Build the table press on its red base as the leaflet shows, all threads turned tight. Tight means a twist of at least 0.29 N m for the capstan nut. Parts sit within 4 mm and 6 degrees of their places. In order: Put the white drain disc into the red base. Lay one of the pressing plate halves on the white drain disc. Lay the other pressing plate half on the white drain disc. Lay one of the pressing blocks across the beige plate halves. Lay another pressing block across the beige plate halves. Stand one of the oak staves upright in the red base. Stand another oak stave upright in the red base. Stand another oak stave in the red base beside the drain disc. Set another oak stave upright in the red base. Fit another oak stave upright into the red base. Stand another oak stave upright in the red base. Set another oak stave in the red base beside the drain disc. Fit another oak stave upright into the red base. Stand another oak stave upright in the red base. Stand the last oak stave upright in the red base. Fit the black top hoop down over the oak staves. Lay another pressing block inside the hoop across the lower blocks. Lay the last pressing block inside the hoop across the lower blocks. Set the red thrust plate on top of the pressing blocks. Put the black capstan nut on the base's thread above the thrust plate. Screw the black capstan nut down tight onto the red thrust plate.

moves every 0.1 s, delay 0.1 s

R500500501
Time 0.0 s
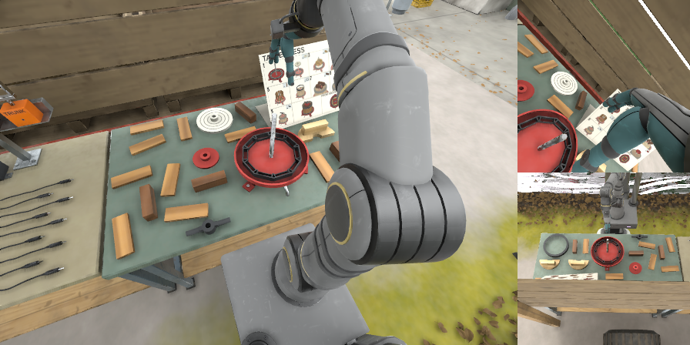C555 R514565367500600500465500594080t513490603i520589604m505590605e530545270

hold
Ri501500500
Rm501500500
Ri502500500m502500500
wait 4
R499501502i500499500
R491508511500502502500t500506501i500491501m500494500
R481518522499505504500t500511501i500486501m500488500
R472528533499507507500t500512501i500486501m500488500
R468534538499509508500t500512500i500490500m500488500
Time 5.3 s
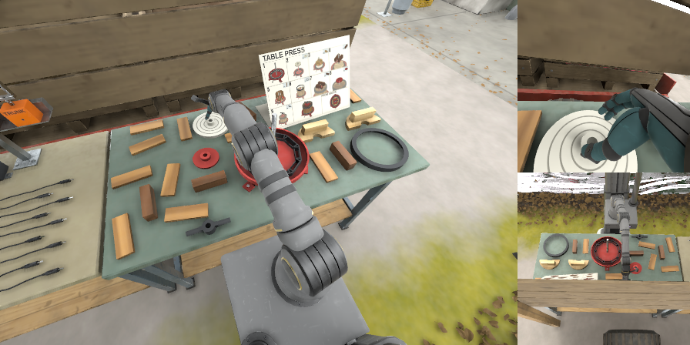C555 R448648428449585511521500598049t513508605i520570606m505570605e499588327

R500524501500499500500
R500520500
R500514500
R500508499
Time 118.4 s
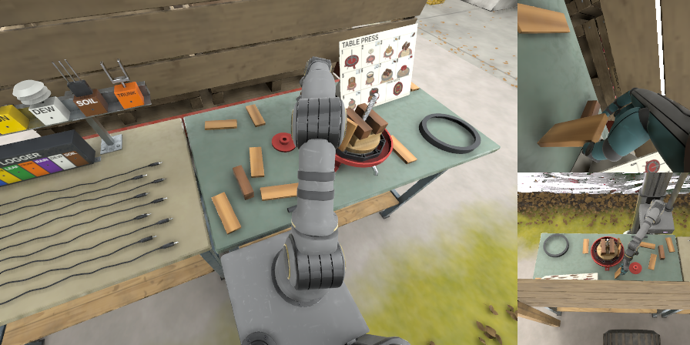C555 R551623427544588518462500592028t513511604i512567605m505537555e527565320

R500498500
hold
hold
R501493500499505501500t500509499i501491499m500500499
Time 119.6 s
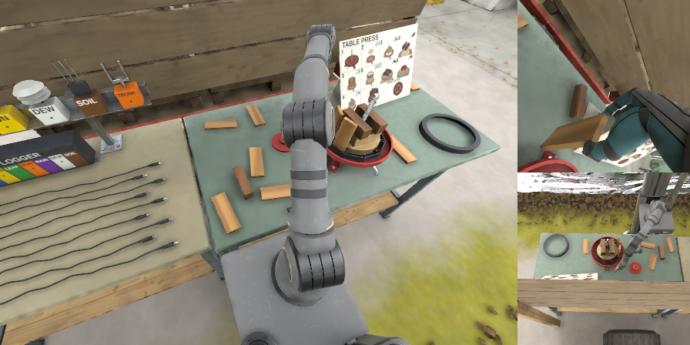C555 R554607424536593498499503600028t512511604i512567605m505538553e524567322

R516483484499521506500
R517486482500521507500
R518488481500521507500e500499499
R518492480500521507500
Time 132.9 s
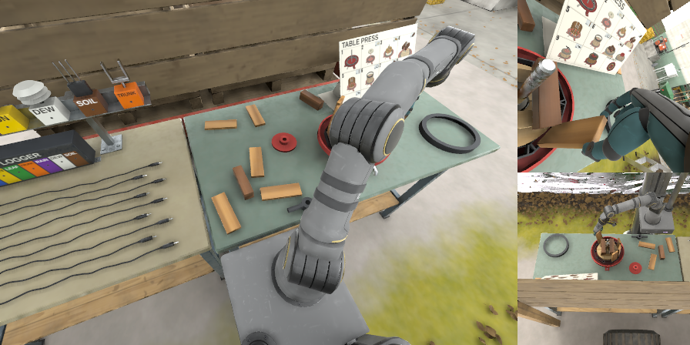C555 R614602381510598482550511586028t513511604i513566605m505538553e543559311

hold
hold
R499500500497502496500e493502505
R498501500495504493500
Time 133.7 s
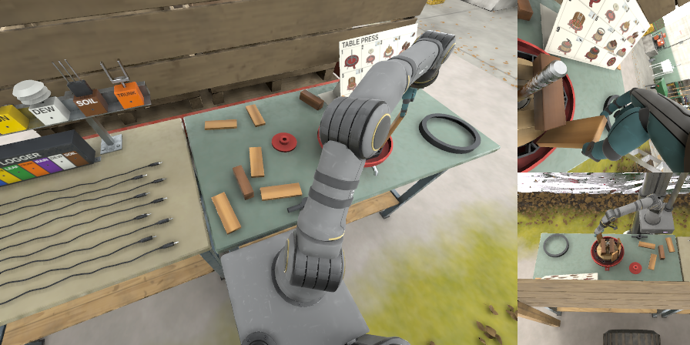C555 R612605382515596477554512584028t513511604i513566605m505538553e539560313

R499505501497500496500
R500503501495500492500
R499501503494499489500t502512499i500488499
R499501502496499488500
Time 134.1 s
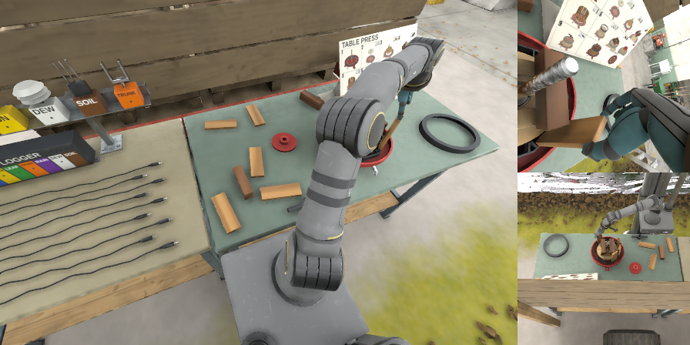C555 R612607382521594473554511583028t513511604i513566605m505538553e538560314

R497502498501499490500
R495503492505500492500
R494504490507500495500
R494506491507499498500
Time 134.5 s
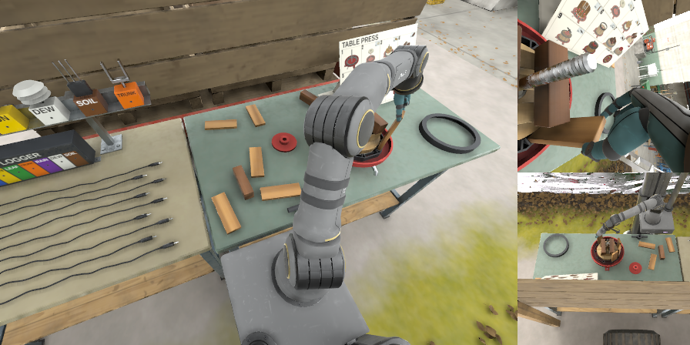C555 R611608381532591475555504584028t513510605i513566606m505538553e533558312

R497507494506500503500
R500507497506500506500
R502506499505500508500
R501505500505500508500
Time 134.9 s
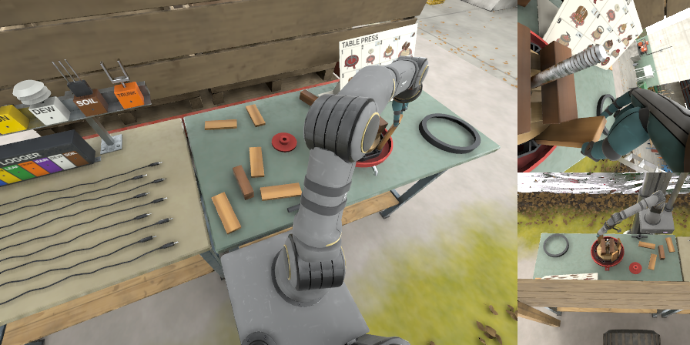C555 R610611379529594482554499584029t514510605i512566606m505538553e531555308

hold
R500500500502500502500
hold
hold
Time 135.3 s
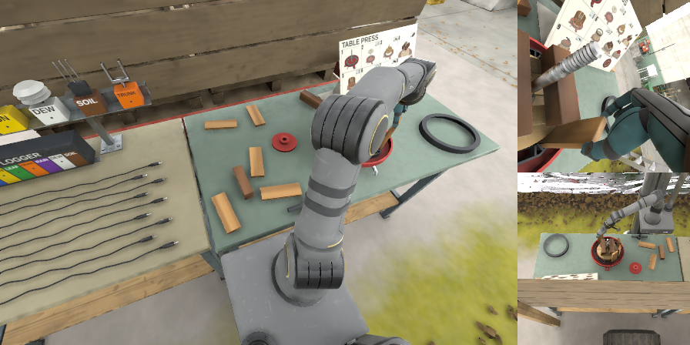C555 R610612379523596486554499584029t514510605i512566606m505538553e534555307

hold
hold
R500501501
R501501501t500513499
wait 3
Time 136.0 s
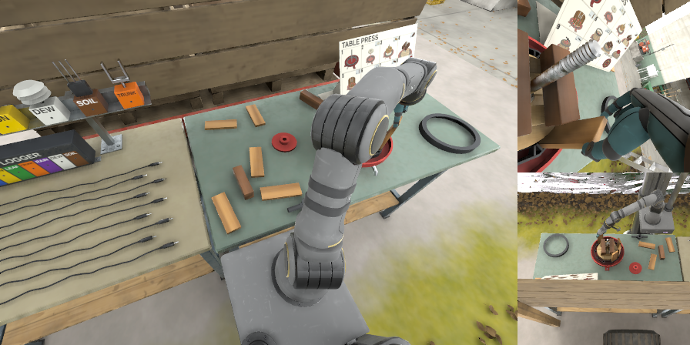C555 R611612379523596486554499584030t513509605i512567606m505538553e534555307

Rt500509499i501492499
Rt500503500i500497500
Rt500499500i500501500
Rt500499500i500501500
Rt500498500i500502500
Rt500498500i500502500
Rt500496500i500504500
hold
R499498500t500498500
R499491500i500502500m500500501
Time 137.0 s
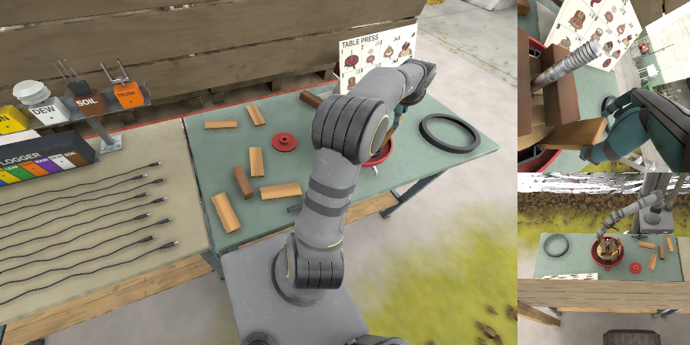C555 R611612379523596486554499584036t513505605i512571606m505538553e534555307

R497482500t500502500m500499505
R488475498500503501500i501500500m500500505
R475473496501506502500m500500505
R460478493501509502500m500500505
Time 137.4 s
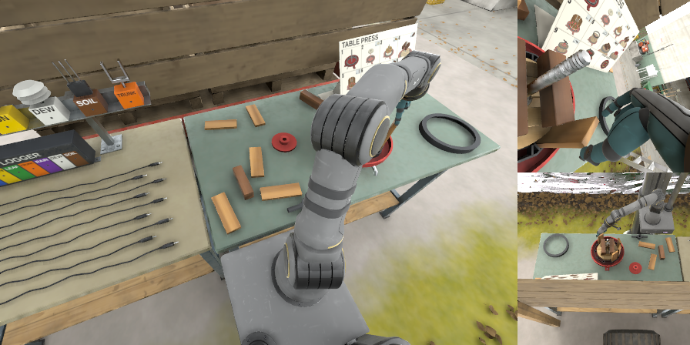C555 R609607379523596486555499583036t513506605i512572606m505537557e533554305

R449485491502511503500
R442494489502512503500
R440500488502513503500m500500501
R440506488502513503500m500500501
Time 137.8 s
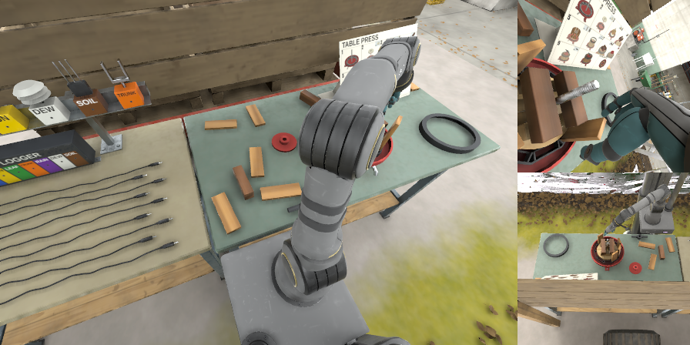C555 R592600376518597486565499576035t513507605i513572606m505537561e526549295

R441510489502513503500
R442514489502513503500
R442516489502513502500
R443519489503513502500
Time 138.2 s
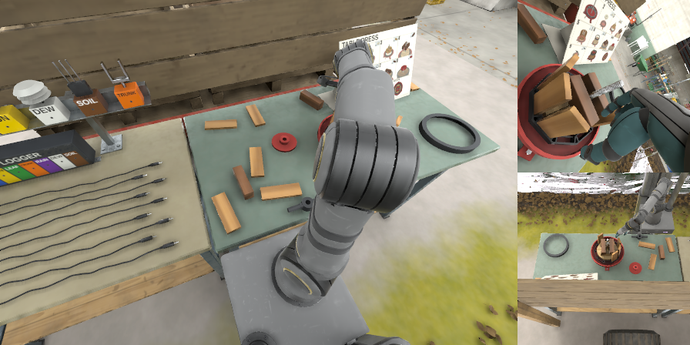C555 R570604371512598487577499564035t513507605i513572606m505537562e529546283

R444521489503513502500
R445523490503513503500
R446525490503513503500
R446528490503513502500
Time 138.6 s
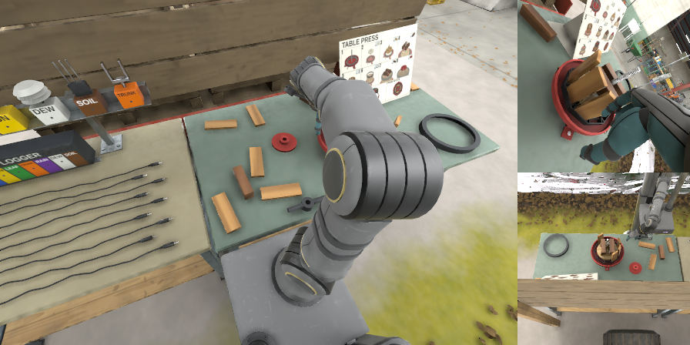C555 R549611367508599489586499551035t513507605i513572606m505537562e531546280

R447529490503513502500
R448531490503513502500
R449532490503513502500
R450534490503513502500e462508511
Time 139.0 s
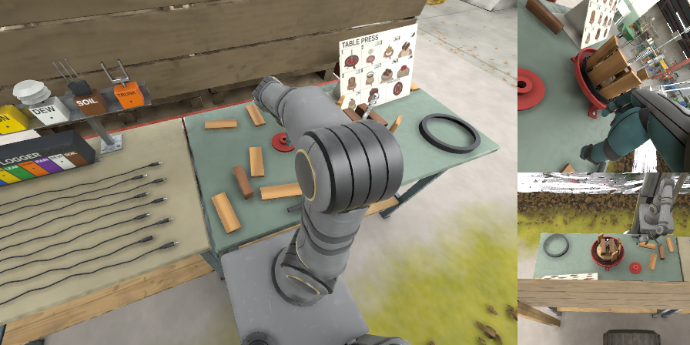C555 R530622363504600492593499536035t513507605i513572606m505537562e523546284

R452536491504512501500
R454538491504512501500
R458539492504512501500
R465536493503511502500
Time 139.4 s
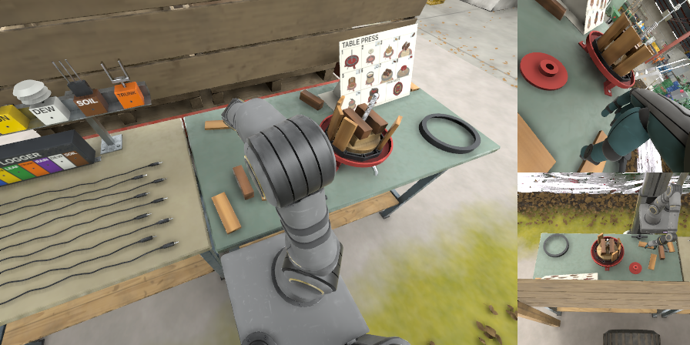C555 R512635359502600497598499521035t513507605i513572606m505537562e508550288

R475530495502509501500
R486518497501505501500
hold
hold
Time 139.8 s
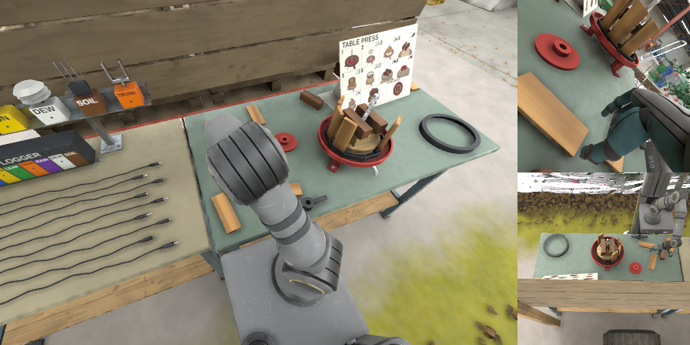C555 R501646357501600500600499509035t513507605i513572606m505537562e498556291

hold
R501500501
hold
R501504501t500497500i500503500
R501512501
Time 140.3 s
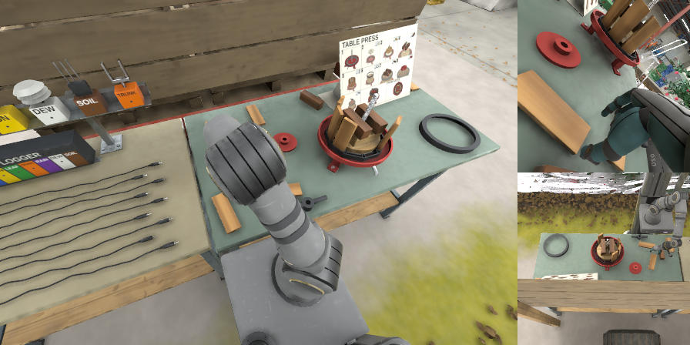C555 R501647357500600500600500509035t513507605i513572606m505537562e497556291

R501519500
R501523500
R500521500
R501517500
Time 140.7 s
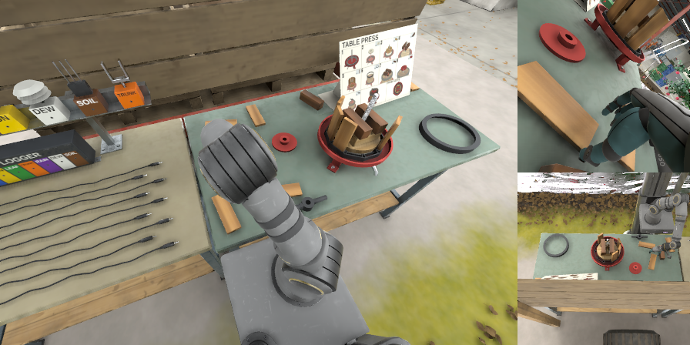C555 R501654357500600500600500509039t513504605i513574606m505537562e494558293

R501510500
R501505501
hold
hold
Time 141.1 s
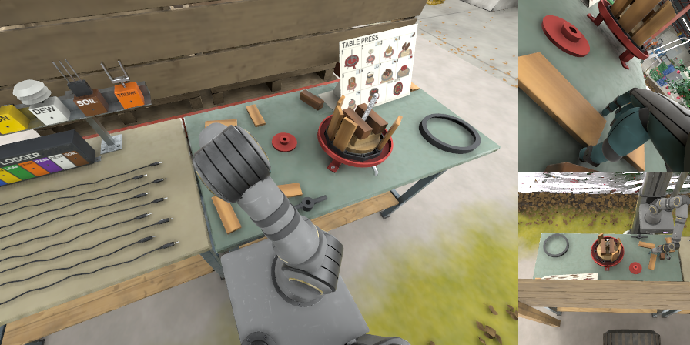C555 R501658357500600500600500509039t513504605i513574606m505537562e492560294

hold
Rt500502500i500499500
Rt500504500i500497500
Rt500504500
Rt500504500i500497500
Rt500503500i500497500
Rt500503500
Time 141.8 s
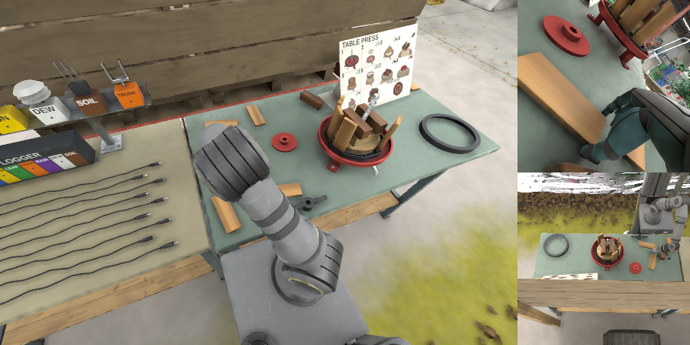C555 R501658357500600500600500509033t513508605i513571606m505537562e492560295

Rt500503500i500497500
Rt500504500i500497500
Rt500504500i500496500
Rt500501500i500499500
Rt500505499i500495499m500500498
Rt500506499i500494499m500500497
R500498500t500507499i500493499
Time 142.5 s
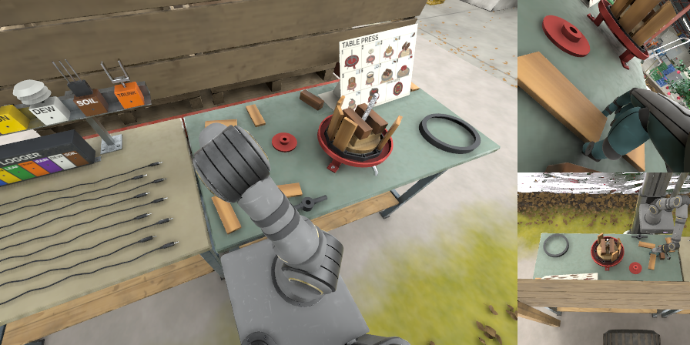C555 R501658357500600500600500509029t513511604i513568605m505537561e492560294

R500487502501500501500t501508500i501493500m500500497
R500472504m500500497
R500456507502500501500
R500444509503501500500t500507499i500492499m500500497
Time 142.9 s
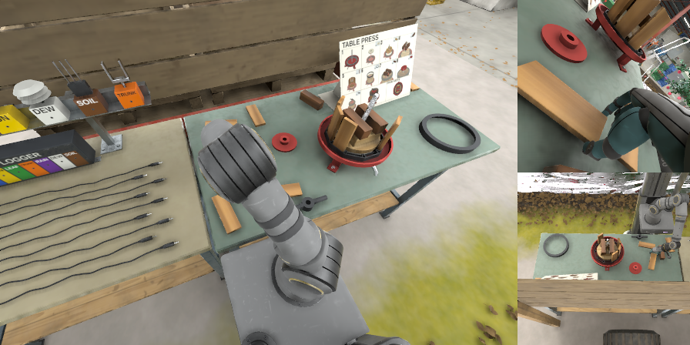C555 R501651358499600501600500509028t513512605i513568606m505537558e494558293

R500437511504500500500
R500437511504500500500
R500446510503500500500
R500457508
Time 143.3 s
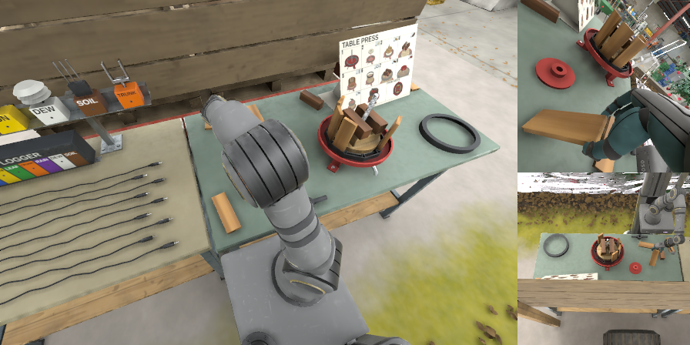C555 R500629362499600506600501509028t512511605i512568605m505537555e503552288

R500475505501500500500
R500489502
hold
hold
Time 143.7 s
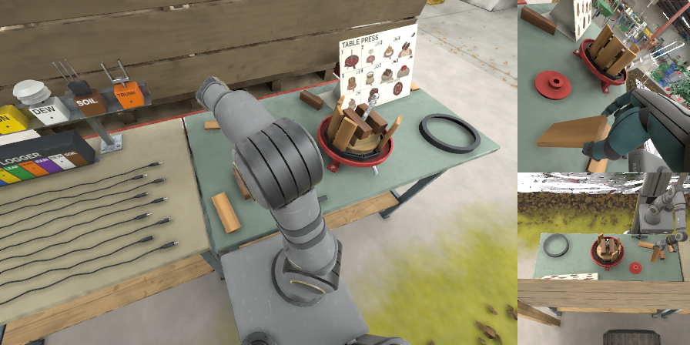C555 R500621363499600507600501509028t512511604i512568605m505537555e507550287

R501500501
R504499501t500510499i501492499m500501499
R516495500499502500500t500512499i501490499m500501498
R532490500497503500500i501489499
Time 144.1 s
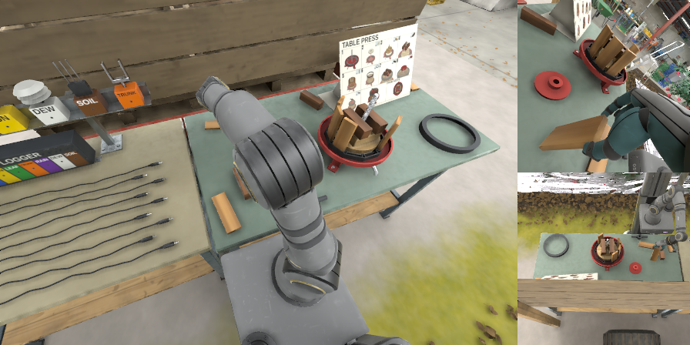C555 R501620363499600507600501509028t512511604i512568605m505537555e507550287

R546486500496505501500t501512498
R554483500495506501500m500500499
R558482499495506501500i501488499
R560481499494506501500
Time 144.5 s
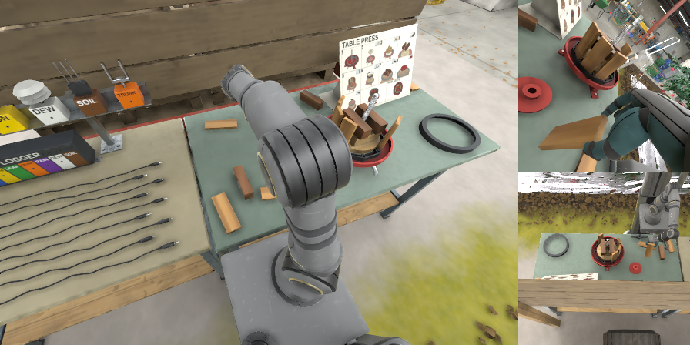C555 R517615363498600502600502502028t512512604i512568605m505538553e514548286

R560481499494506501500
R559480500494506501500
R559480499495506502500
R559481499495506502500
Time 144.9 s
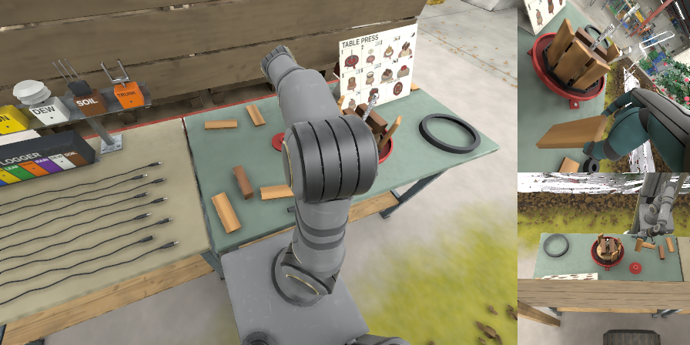C555 R539608362496600494600504495028t512512604i512568605m505538553e520547286

R559483499495506502500
R560484500495506501500
R560486499495506501500
R560488499495506502500
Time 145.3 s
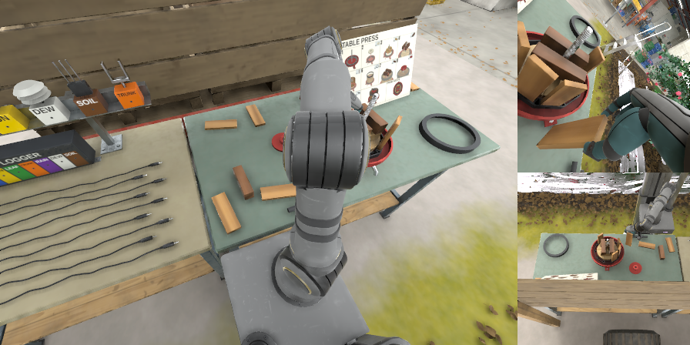C555 R561602362493599489599506487028t512512604i512568605m505538553e521548291

R559491500495506502500
R556495502495506502500
R545502507496504502500
R533508511497502502500
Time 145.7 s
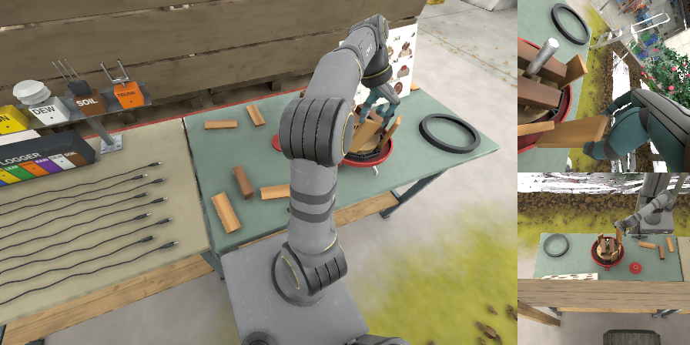C555 R582599362489598483597508478028t512512604i512568605m505538553e521553303

R519512514499501502500
R510512513
R504507508500500501500
R501503504
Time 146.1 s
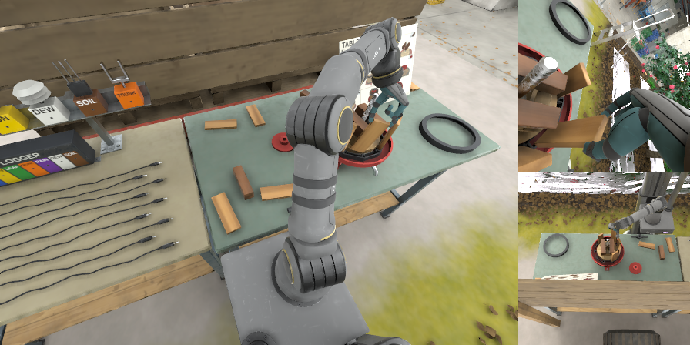C555 R589603366486597481597509477028t512512604i512568605m505538553e525559313

hold
hold
hold
hold
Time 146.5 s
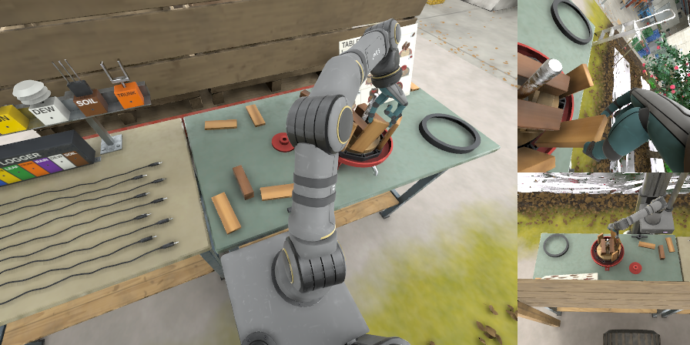C555 R589603367486597481597510477028t512512604i512568605m505538553e526560314

hold
R500498500
hold
hold
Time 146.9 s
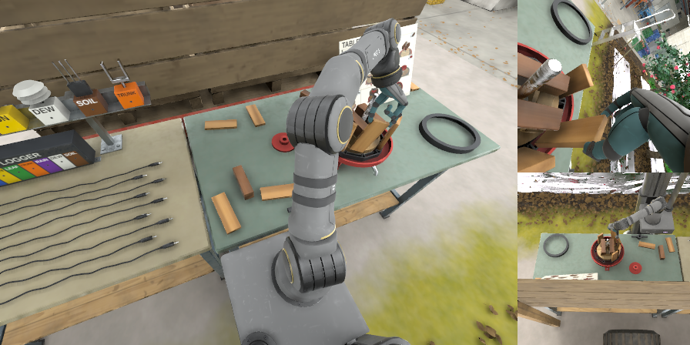C555 R589603367486597481597510477028t512512604i512568605m505538553e526560314

hold
R499501500496500500500
R498502501492500500500
R499506504
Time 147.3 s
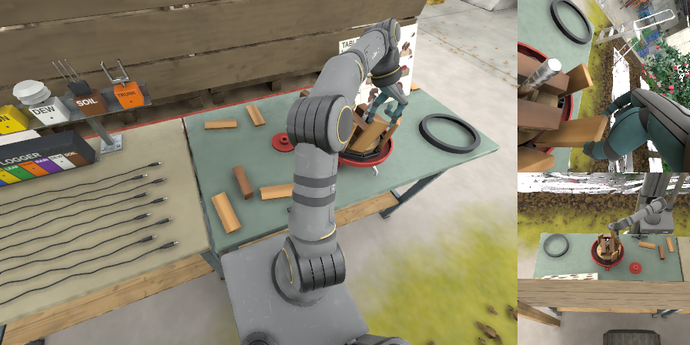C555 R589603367486597478597509477028t512512604i512568605m505538553e526560315

R500510505
R500511504
R500509502
R500506501496500501500
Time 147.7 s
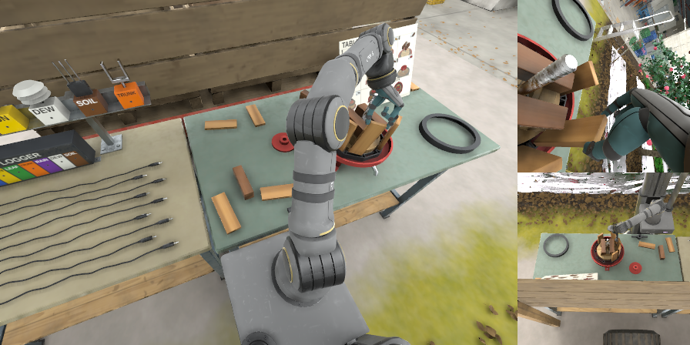C555 R589607368486595474597508476028t512512604i512568605m505538553e526563318

R501503501491500502500
R502502501488499502500
R502501501488499500500
R497502502491499496500
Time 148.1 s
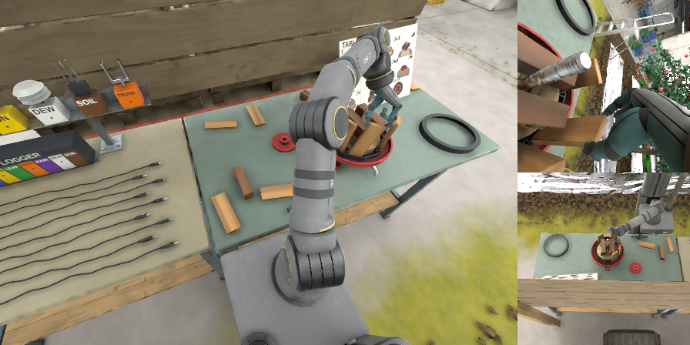C556 R589608368484592464597507476028t512512604i512568605m505538553e528566322

R491503503494499493500
R488505503498499492500
R490506502501500493500
R494506501504500494500
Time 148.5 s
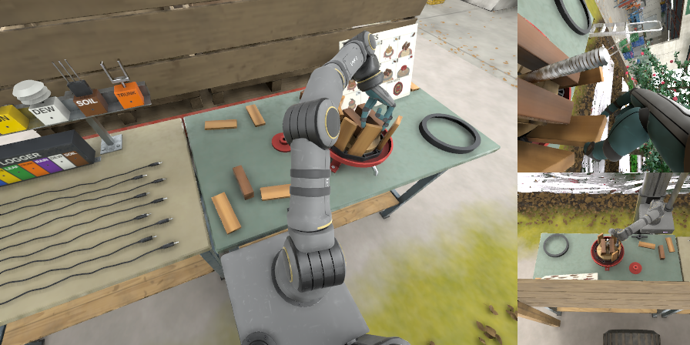C556 R586609368492590458597498477028t512512604i513567605m505538553e526569324

R498506500507500496500
R499506499509500497500
R500505498509500498500
R500503499
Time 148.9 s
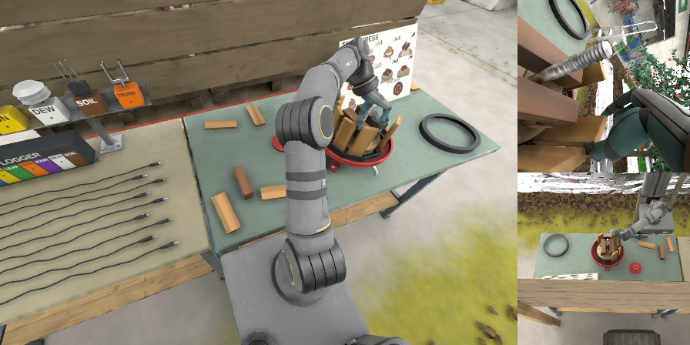C555 R585612369496594466597495476028t512512604i512567605m505538553e522566321

R500501500503500499500
hold
hold
hold
hold
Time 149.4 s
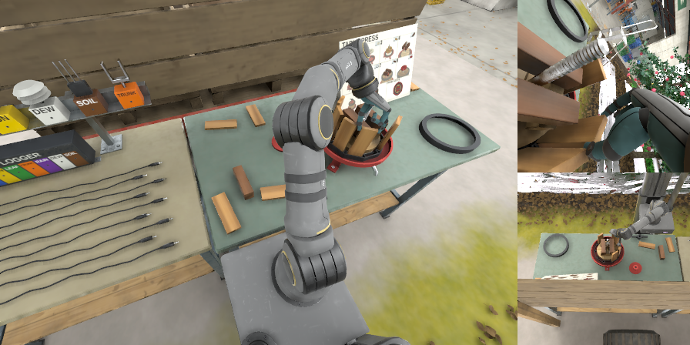C555 R585612369497595470597496476028t512512604i512567605m505538553e521564319

Rt500509499i501491499
Rt500503500i500497500
Rt500499500i500501500
Rt500499500i500501500
Rt500498500i500502500
Rt500498500i500502500
Rt500497500i500503500
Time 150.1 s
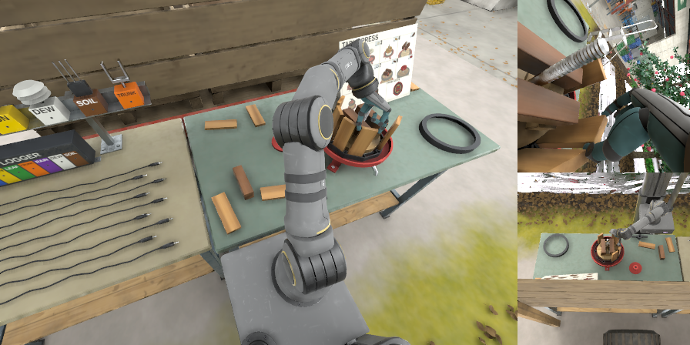C555 R585612369497595470597495476031t512510604i512569605m505538553e520564319

Ri500502500
R500498500t500497500
R499490500t501498500
R496483499500501500500
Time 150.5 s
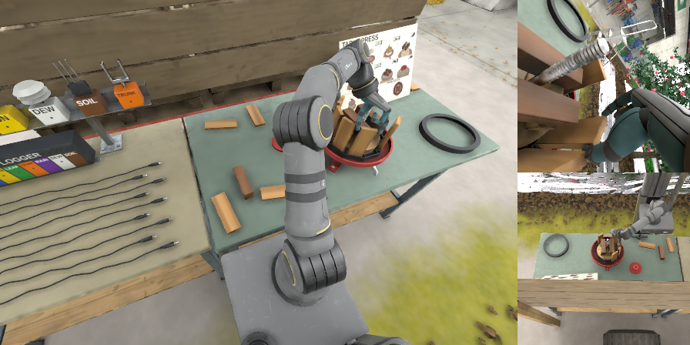C555 R585612369497595470597495476035t512507604i512572605m505538553e520564319

R486481495499505501500t501500500
R473487490498511501500m500499502
R460500485497516502500t500501500m500499505
R451513481496520503500e481501496
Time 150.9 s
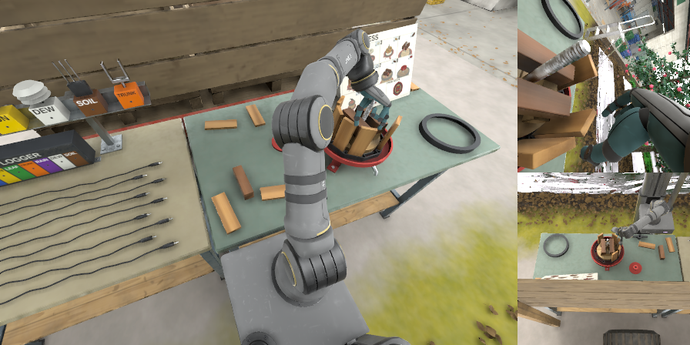C555 R581607367495595469595496470036t513506604i512572605m505538553e519563318

R448523479496522503500m500500505
R448529480496523503500m500500505
R450534480496523504500
R451536481496523504500m500500503
